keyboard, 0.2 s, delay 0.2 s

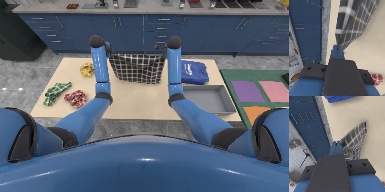R 164 514 628, 1 81 58, -2 58 -81, 2. L -257 513 637, 1 81 58, -2 58 -81, 3. Base. Head 0 62. Camera 850, 0 88 47, 100 0 0

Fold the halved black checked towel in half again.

R> r2 w1 z2 L> r2
